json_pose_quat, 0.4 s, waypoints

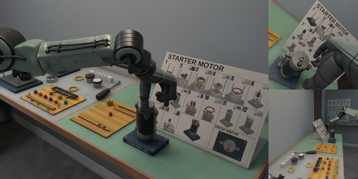R 747 86 154, 6 -1 -100, 60 80 3, 51, tips 20 8 149, 20 104 150, 8 52 90, -13 48 80. Base. Camera 764 -689 580, -10 90 -42, 99 11 -1
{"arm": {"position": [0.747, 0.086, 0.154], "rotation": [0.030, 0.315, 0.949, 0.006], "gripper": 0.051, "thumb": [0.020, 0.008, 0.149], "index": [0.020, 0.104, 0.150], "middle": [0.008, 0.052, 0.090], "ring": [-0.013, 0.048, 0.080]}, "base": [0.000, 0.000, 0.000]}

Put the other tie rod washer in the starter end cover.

{"arm": {"position": [0.745, 0.088, 0.154], "rotation": [0.043, 0.310, 0.950, -0.004], "gripper": 0.028, "thumb": [0.020, 0.024, 0.149], "index": [0.020, 0.086, 0.150], "ring": [-0.013, 0.049, 0.079]}, "base": [0.000, 0.000, -0.001]}
